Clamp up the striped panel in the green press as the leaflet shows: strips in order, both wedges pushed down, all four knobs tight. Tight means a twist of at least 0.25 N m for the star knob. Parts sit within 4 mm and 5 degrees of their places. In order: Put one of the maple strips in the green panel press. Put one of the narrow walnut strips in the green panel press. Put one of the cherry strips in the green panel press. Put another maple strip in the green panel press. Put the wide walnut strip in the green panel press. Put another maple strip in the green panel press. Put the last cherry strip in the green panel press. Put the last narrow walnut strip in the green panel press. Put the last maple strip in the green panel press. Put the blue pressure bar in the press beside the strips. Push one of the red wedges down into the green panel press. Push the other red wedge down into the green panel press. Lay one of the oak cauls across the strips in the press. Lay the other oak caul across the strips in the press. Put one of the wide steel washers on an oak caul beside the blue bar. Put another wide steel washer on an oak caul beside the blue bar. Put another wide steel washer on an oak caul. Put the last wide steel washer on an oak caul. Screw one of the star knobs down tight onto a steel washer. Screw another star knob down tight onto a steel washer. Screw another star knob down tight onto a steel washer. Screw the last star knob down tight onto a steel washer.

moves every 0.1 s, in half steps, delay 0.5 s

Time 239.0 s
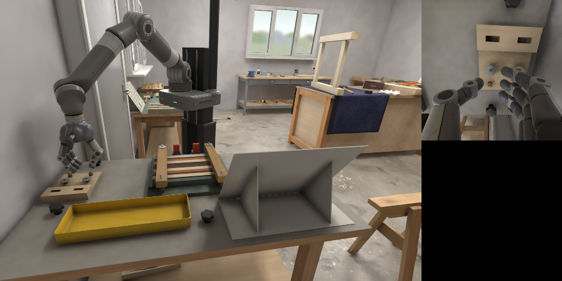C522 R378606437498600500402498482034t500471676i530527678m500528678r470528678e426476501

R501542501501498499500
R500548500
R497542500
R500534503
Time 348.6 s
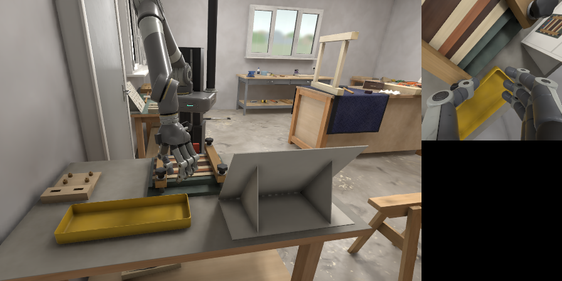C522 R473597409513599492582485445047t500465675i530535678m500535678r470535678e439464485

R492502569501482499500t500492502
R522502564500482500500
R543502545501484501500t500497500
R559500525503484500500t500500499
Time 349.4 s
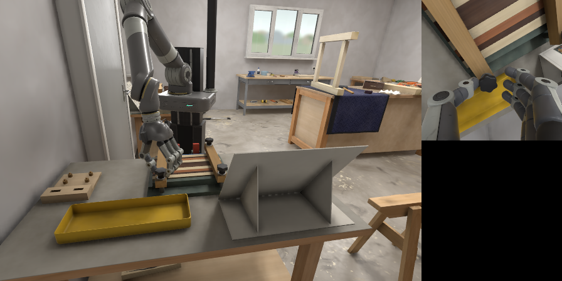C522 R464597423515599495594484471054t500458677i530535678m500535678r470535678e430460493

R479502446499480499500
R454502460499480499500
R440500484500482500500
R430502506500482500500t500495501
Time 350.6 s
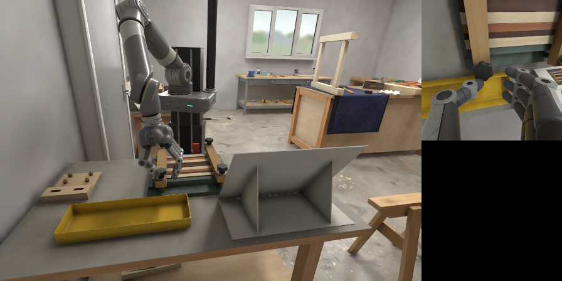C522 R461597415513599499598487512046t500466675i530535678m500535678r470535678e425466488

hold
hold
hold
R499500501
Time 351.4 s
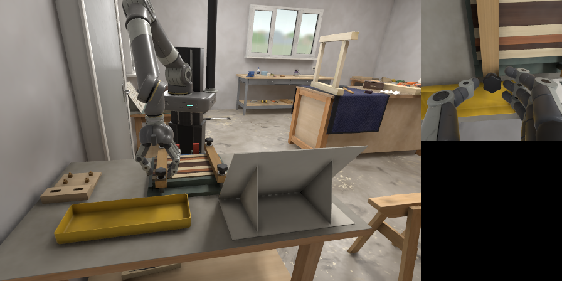C522 R459599419503600500599497510051t500461676i530535678m500535678r470535678e431464488

R500500500501492501500t500513499i500489500m500488500r500489500
R500500500500496500500t500501499i500501500m500499499r500501500
R500500500t500507497i500500499m500496498r500500499
Rt500517493i500495497m500490496r500495497
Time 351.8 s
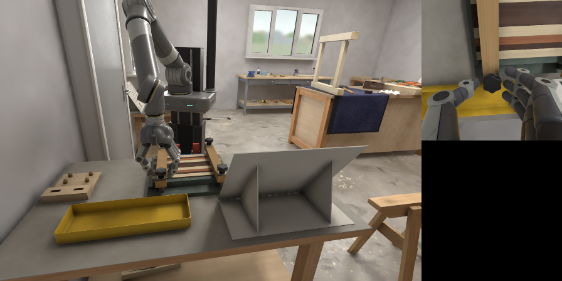C522 R459599419503600500599497510050t500462676i530535678m500535678r470535678e431464488

R500500500t500523491i500490497m500486496r500489497
R501498501500506500500m500486496r500492498
R503498500500534500500t500522492i500493499m500482495r500493499
R504498502499562501500t500522492i500495499m500480495r500495499
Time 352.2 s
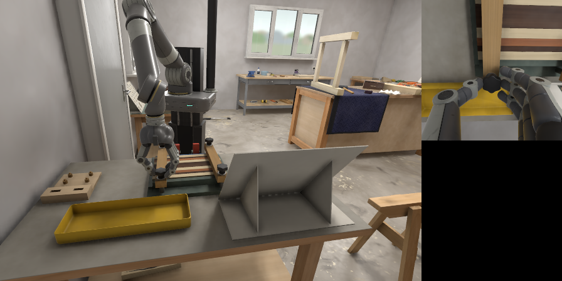C522 R459599419503600501599497516035t500470675i530527677m500529678r470527678e431464488

R505498503499576501500i500496499m500479494r500496499
R505498503500576500500m500478494
R505498503500548500500
R507498502500520500500i500499500
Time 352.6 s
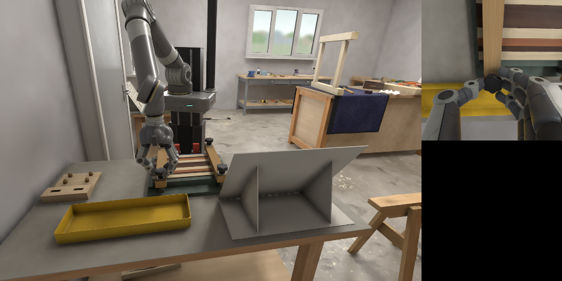C522 R458599419503600501599497510032t500475674i530518675m500530678r470518675e431464488

hold
hold
Rt500511496m500488497
Rt500499500m500499500
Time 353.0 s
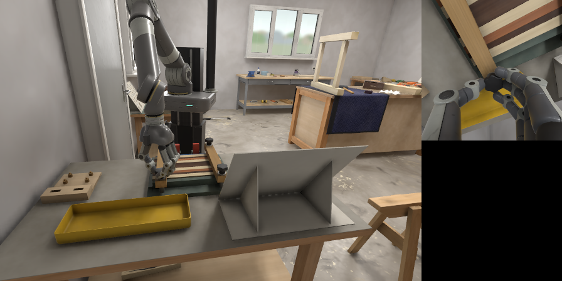C522 R458599419503600498592497460033t500475674i530514674m500531679r470514674e436462489

Rt500499500i500502500m500501500r500502500
Rt500498500i500504500m500503500r500503500
Rt500498500i500505501m500504500r500505501
Rt500496500i500511502m500504500r500511502
Rt500494500i500512503m500500499r500512503
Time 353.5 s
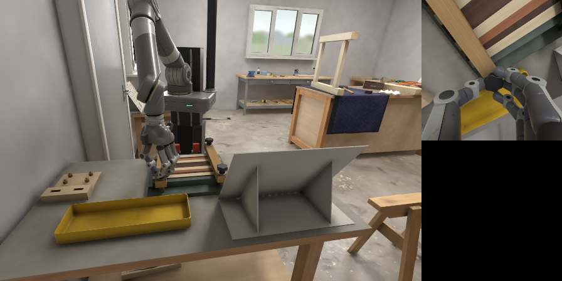C522 R458599419503600498591497459035t500474675i530513674m500532679r470514674e436462489

Rt500494500i500511502m500497499r500511502
Ri500508502r500507502
Rt500499500r500505501
Rt500501501i500503501r500503501
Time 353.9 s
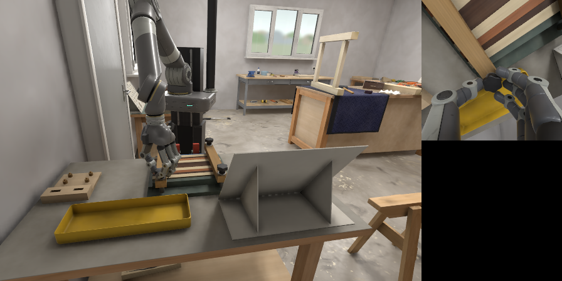C522 R459599419503600499590497457044t500468675i530522675m500536679r470522675e437461488

hold
hold
hold
hold
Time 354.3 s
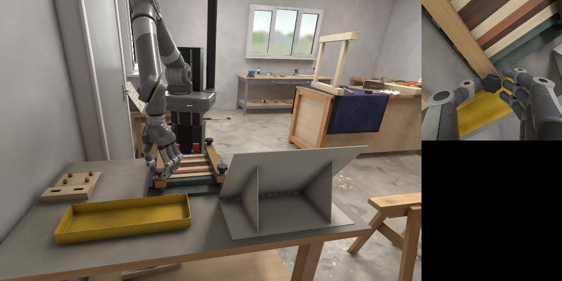C522 R459599419503600499590497457045t500464676i530532678m500533678r470532678e437461489

R500480500t500492500i500509500m500508500r500509500
R499456501t500483500i500517500m500516500r500517500
R500434503t500476500i500524500m500523500r500524500
R501422510t500474500i500526500m500526500r500526500
R501426531i500518500r500518500
R500438557t500489499
R501452577
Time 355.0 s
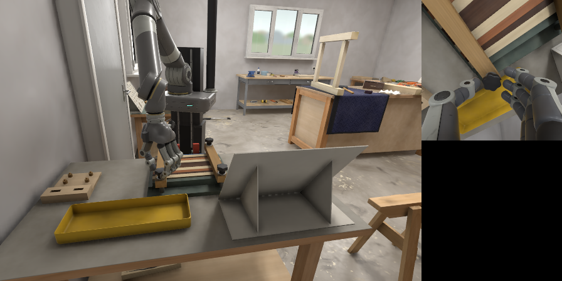C522 R459594419503600498590497457058t500459676i530540678m500540678r470540678e437459491

R500464591
R502470595
R502472592
R501478574
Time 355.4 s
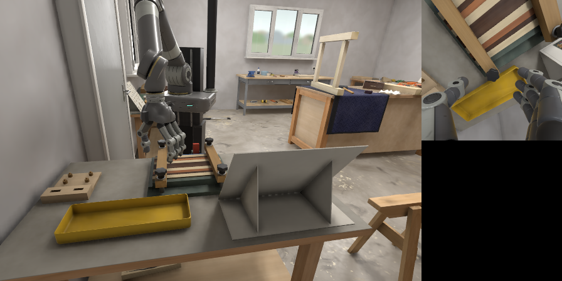C522 R459578426503600498590497457107t500435676i530565678m500565678r470565678e439449504

R501486550
R500494527
R498498513
R500498506
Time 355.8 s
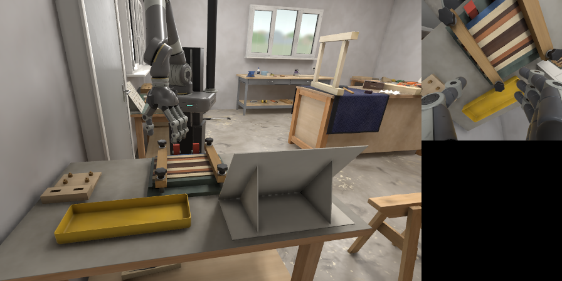C522 R459570448502600497590497457110t500433676i530565678m500566678r470565678e444438523

R500498503
hold
hold
hold
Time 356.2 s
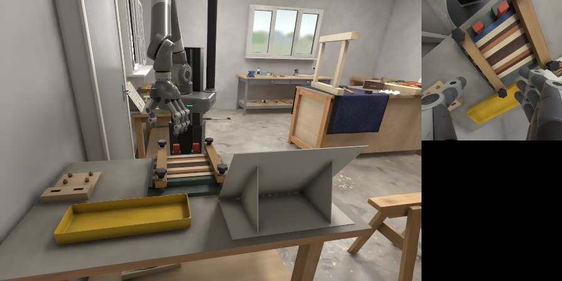C522 R459568454503600498590497457110t500433676i530565678m500566678r470565678e447435530

hold
hold
hold
hold
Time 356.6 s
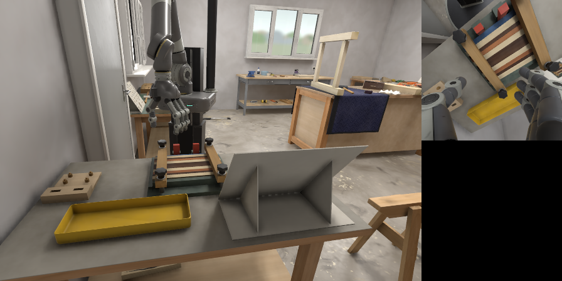C522 R459568454503600498590497457110t500433676i530565678m500566678r470565678e447435530

hold
hold
hold
hold
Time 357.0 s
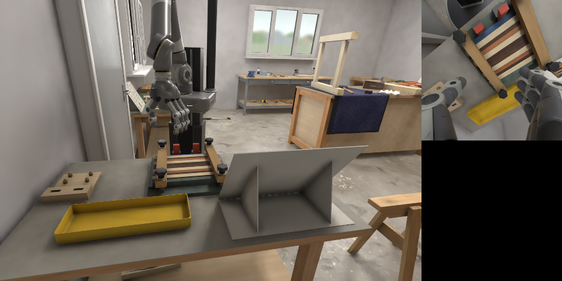C522 R459568454503600499590497457110t500433676i530565678m500566678r470565678e447435530

hold
hold
hold
hold
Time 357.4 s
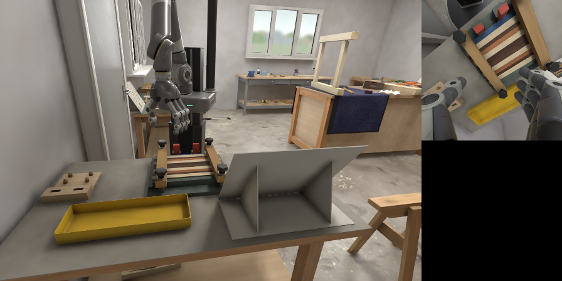C522 R459568454503600499590497457110t500433676i530565678m500566678r470565678e447435530

done
